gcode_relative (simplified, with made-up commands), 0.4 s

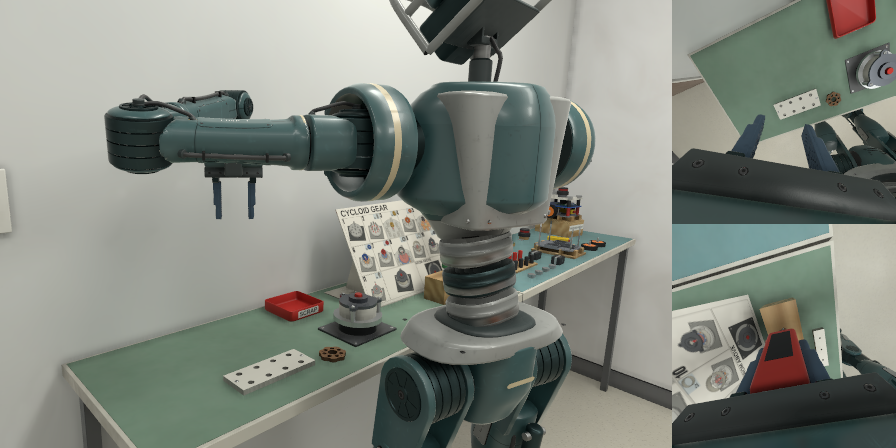R 474 -429 164, -1 0 -100, -97 -23 1, 42. L 341 331 325, 0 0 -100, -34 -94 0, 52. Base. Camera -599 629 503, 85 -48 -20, -49 -87 2

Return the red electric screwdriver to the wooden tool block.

T1 G91 G1 X0.2 Y-0.4 Z-5.9 A0.0 B0.0 C0.0 S31.9
